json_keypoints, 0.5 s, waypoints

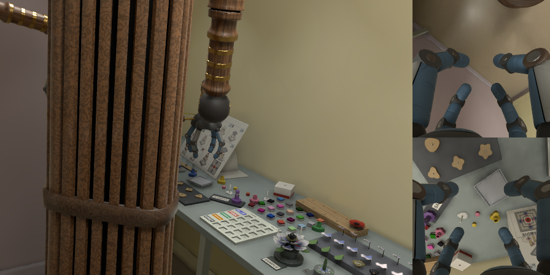R 569 -136 167, -1 0 -100, 94 -35 -1, 103, tips 0 -61 179, 61 0 179, 0 61 179, -61 0 179. L 373 414 345, 0 0 -100, -71 -71 0, 60, tips 0 40 179, 40 0 179, 0 -40 179, -39 0 179. Base. Camera -1219 -431 709, 95 15 -25, 18 -98 10
{"right": {"points": [570.4, -136.2, 286.6, 511.3, -115.1, 167.3, 626.8, -157.7, 166.0], "thumb": [0.0, -61.5, 178.8], "index": [61.4, -0.2, 178.6], "middle": [-0.3, 61.3, 178.6], "ring": [-61.2, 0.3, 178.7]}, "left": {"points": [372.8, 414.4, 465.2, 344.2, 385.8, 345.3, 401.1, 442.5, 345.1], "thumb": [0.0, 40.2, 179.0], "index": [39.7, 0.0, 178.8], "middle": [0.0, -39.7, 178.5], "ring": [-39.3, 0.0, 179.0]}, "base": [0.0, 0.0, 0.000]}

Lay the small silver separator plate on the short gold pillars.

{"right": {"points": [606.6, -131.1, 178.6, 553.0, -100.0, 58.7, 659.9, -161.4, 58.4], "index": [61.4, -0.5, 178.6], "middle": [-0.3, 61.4, 178.6], "ring": [-61.4, 0.3, 178.7]}, "left": {"points": [371.7, 414.3, 465.3, 343.1, 385.7, 345.4, 400.2, 442.5, 345.3], "thumb": [0.0, 40.1, 179.0], "index": [39.4, 0.0, 178.9], "middle": [0.0, -40.2, 178.8], "ring": [-40.2, 0.0, 178.9]}, "base": [0.0, -0.1, 0.000]}
